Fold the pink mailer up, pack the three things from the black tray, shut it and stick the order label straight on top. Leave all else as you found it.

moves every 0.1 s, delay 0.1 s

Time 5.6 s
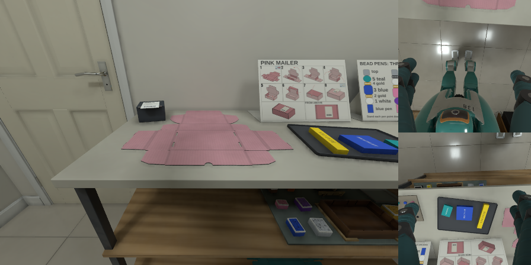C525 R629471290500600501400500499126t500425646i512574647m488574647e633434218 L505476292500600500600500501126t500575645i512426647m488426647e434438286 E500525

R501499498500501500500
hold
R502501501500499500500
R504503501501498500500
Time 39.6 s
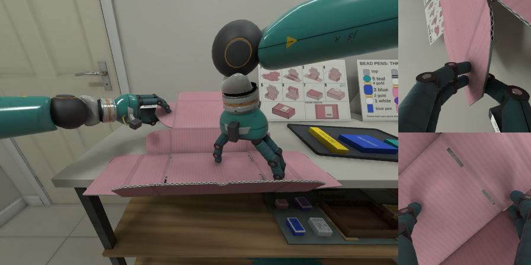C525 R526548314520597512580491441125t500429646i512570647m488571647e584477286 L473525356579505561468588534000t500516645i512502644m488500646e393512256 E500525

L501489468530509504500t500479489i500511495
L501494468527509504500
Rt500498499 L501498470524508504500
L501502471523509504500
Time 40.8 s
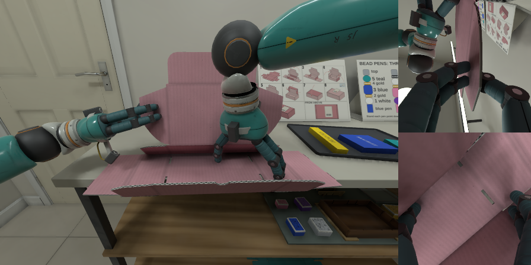C525 R526548315521597512580490440125t500428645i512570647m488571647e584477286 L474521327594480526480528594000t500516644i512501645m488502645e400531240 E500525

L500498521485495498500i500514492m500512494
L500496530482493496500
L500497534481492496500
L500500535481492497500e502492514
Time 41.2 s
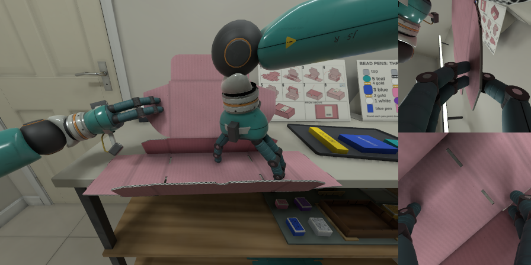C525 R526548314521597512580490440125t500428645i512570647m488571647e584477286 L474519338591482538475549583000t500516644i512501645m488501645e400528244 E500525

L499504533483493497500
L499507530486494498500
L499508528488495499500
L500509525489496499500
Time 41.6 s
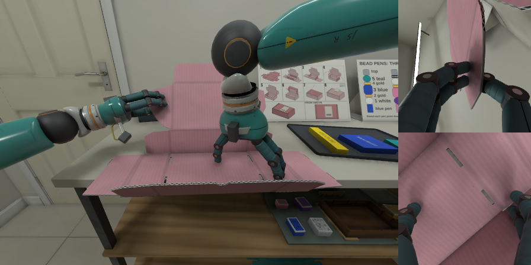C525 R526548314521597512580490441125t500428646i512570647m488571647e584477286 L474520351586488549470566569000t500516644i512501644m488501645e402525251 E500525

L500510522491496499500
L500509517494497499500
L500507513
L500505508498499500500
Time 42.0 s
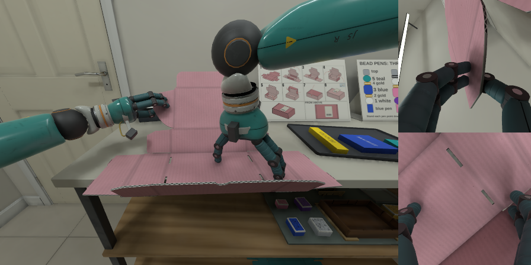C525 R526548314521597512580490441125t500428645i512570647m488571647e584477286 L473523358584491553469573561000t500516644i512502644m488501646e404523255 E500525

hold
Rt500499500
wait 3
L499502502
L499503503
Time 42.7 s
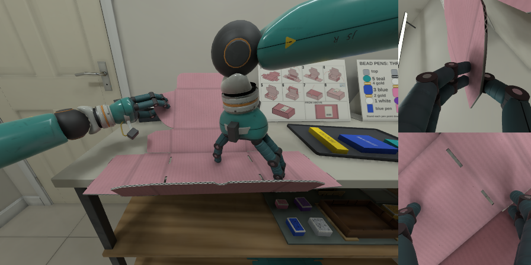C525 R526548315521597512580490441125t500428645i512570647m488571647e584477286 L473523358584492554469573560000t500516644i512502644m488501646e404523256 E500525

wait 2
Rt500499500
Rt500500501
R498511499t500501500 L498502501 B500500499
R495511500496499495500t500501500 L493502500500499500500 B500500495
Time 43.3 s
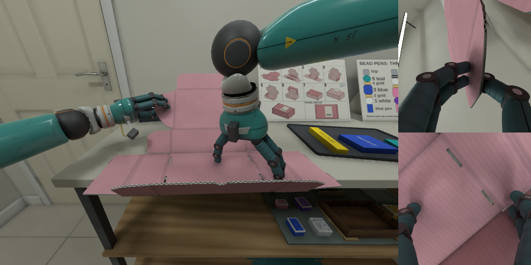C525 R525548315521597512580490441125t500428646i512570647m488571647e583477286 L473524359584492554469573560000t500516644i512502644m488501646e405523256 E500525

R491511501496498495500 L487502499500497500500 B500500490
R489511501495497495500t500499500 L483502498500496500500 B500500486
R489511501495497495500 L482502498500497500500 B500500485
R489511500496497495500 L484502498500497500500 B500500486
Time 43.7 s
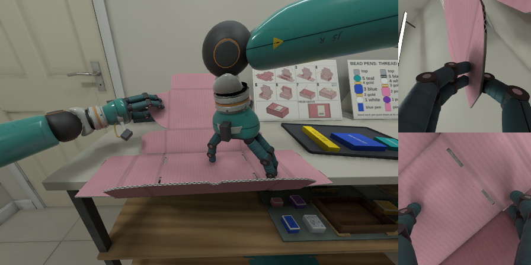C525 R520548316520597512582490444125t500428645i512570647m488571647e579477288 L466524357582492557466573559000t500516644i512501644m488501646e401523252 E500525

R492511500 L489501499 B500500489
R496511499496499495500 L494501500
hold
Rt500501501
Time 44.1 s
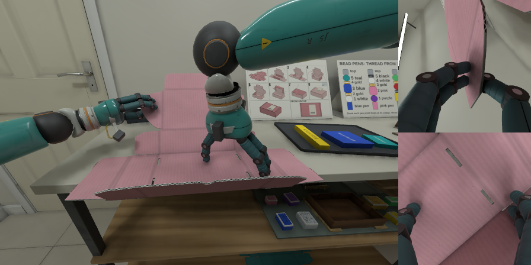C525 R519548316520597513583490445125t500428645i512570647m488571647e577477288 L464524357581492558465573559000t500516644i512502644m488501646e399523251 E500525

hold
hold
R499495502498500498500t500505500i500495500m500495500
R499488502496500496500
R498477501496501495500i500495500m500495500
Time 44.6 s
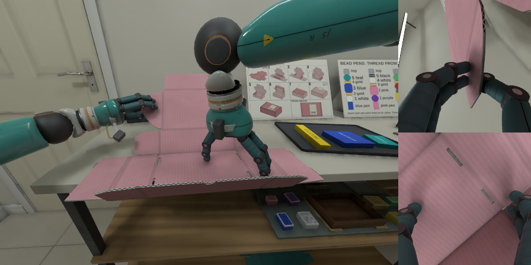C525 R519544316522597510583487445116t500432646i512566647m488566647e577476288 L464524357581492558465573559000t500516644i512501644m488501646e399523250 E500525

R498470497497503497500t500503500i500495500m500496500
R498469494496509501500t500503500i500496500m500495500
R496473489494515505500
R490480482493525508500t500503500
